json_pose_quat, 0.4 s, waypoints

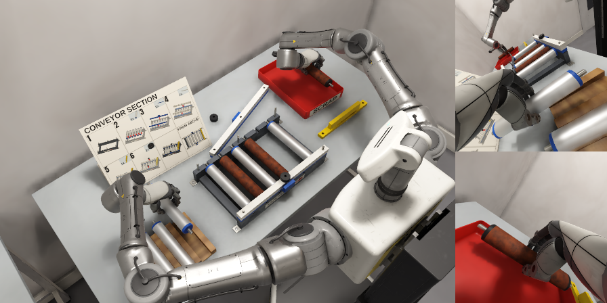R 727 -471 75, -1 -34 -94, -2 -94 34, 33, tips 14 25 134, 25 74 135, 6 74 135, -11 75 131. L 543 388 89, -4 -12 -99, -3 99 -12, 33, tips 14 -25 134, 26 -73 135, 7 -74 135, -12 -74 131. Base. Camera -102 595 1303, 47 -34 -82, -62 -79 -3
{"right": {"position": [0.727, -0.471, 0.075], "rotation": [0.173, 0.985, -0.009, -0.003], "gripper": 0.033, "thumb": [0.014, 0.025, 0.134], "index": [0.025, 0.074, 0.135], "middle": [0.006, 0.074, 0.135], "ring": [-0.011, 0.075, 0.131]}, "left": {"position": [0.543, 0.388, 0.089], "rotation": [0.022, 0.016, -0.998, 0.060], "gripper": 0.033, "thumb": [0.014, -0.025, 0.134], "index": [0.026, -0.073, 0.135], "middle": [0.007, -0.074, 0.135], "ring": [-0.012, -0.074, 0.131]}, "base": [0.000, 0.000, 0.000]}

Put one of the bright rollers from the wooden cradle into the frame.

{"right": {"position": [0.726, -0.470, 0.035], "rotation": [0.173, 0.985, -0.010, -0.003], "gripper": 0.018, "thumb": [0.019, 0.067, 0.116], "index": [0.023, 0.051, 0.127], "middle": [0.006, 0.061, 0.130], "ring": [-0.011, 0.068, 0.130]}, "left": {"position": [0.543, 0.388, 0.090], "rotation": [0.023, 0.016, -0.998, 0.061], "gripper": 0.018, "thumb": [0.018, -0.067, 0.117], "index": [0.023, -0.049, 0.126], "middle": [0.006, -0.060, 0.130], "ring": [-0.012, -0.068, 0.130]}}
